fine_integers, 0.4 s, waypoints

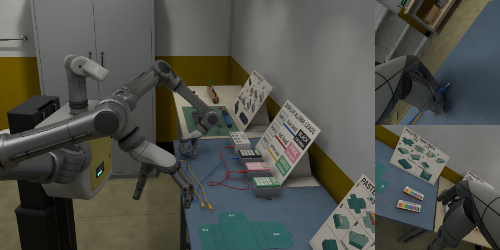R 442 -448 378, 0 0 -100, 100 0 0, 104, tips 9 -10 133, 25 112 135, 6 113 135, -11 113 131. L 362 538 4, 2 -25 -97, 100 7 0, 0, tips 18 -42 122, 19 -62 122, 7 -47 75, -11 -44 66. Base. Camera 619 -1275 886, -13 92 -36, 99 15 1
44212,-44812,37812,-22207,-22208,38,10370,876,-999,13307,2487,11227,13491,649,11270,13534,-1137,11310,13134,36237,53796,410,20117,21589,-2530,0,1827,-4176,12157,1922,-6202,12213,704,-4685,7460,-1076,-4354,6625,0,0,0

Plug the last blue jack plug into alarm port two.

44226,-44782,37817,-22204,-22206,34,10370,877,-993,13308,2491,11221,13493,655,11266,13535,-1140,11305,13136,37063,54728,4371,21260,20578,-2694,0,1979,-5996,11324,2261,-4565,11381,707,-4687,6974,-1076,-4469,6138,-8,-1,0
